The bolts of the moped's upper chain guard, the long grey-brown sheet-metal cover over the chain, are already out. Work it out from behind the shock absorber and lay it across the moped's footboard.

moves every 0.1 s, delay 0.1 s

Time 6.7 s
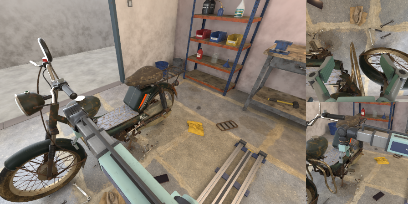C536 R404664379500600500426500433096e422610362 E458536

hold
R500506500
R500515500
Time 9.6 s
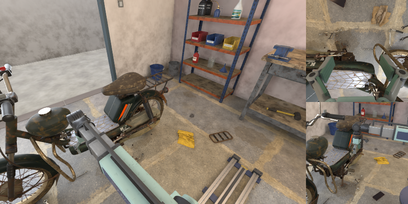C536 R404674379500600500426500433096e423618362 E458536

B497427505
B498425505
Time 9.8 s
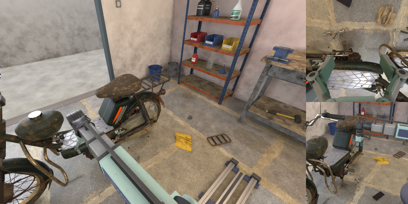C536 R404674379500600500426500433096e423618362 E458536

B497424505
B496423505
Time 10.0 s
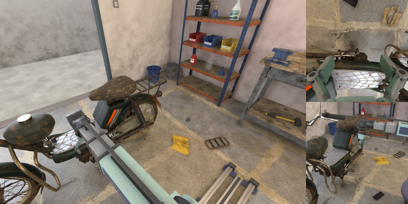C536 R404674379500600500426500433096e423618362 E458536

B496423505
B496423505
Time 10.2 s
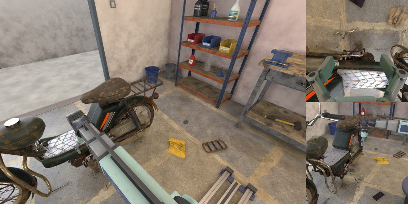C536 R404674379500600500426500433096e426618364 E458536

B496424505
B495424505
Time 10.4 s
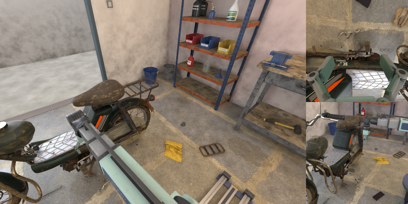C536 R404673379500600500426500433096e422618362 E458536

B495425505
B495426505
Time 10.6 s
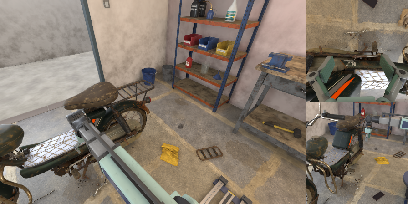C536 R404674379500600500426500433096e425618365 E458536

B495428505
B495431505
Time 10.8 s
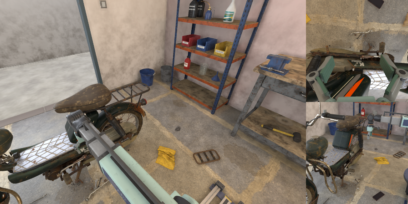C536 R404674379500600500426500433096e425618364 E458536

B495433505
B494436504
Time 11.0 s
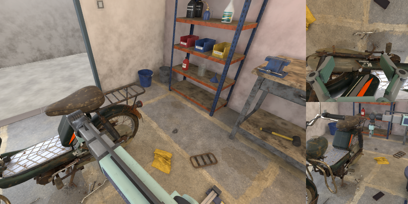C536 R404674379500600500426500433096e423618362 E458536

B494438504
B495442504
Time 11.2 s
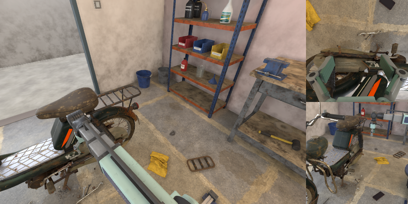C536 R404674379500600500426500433096e422618362 E458536

B495446504
B495450503
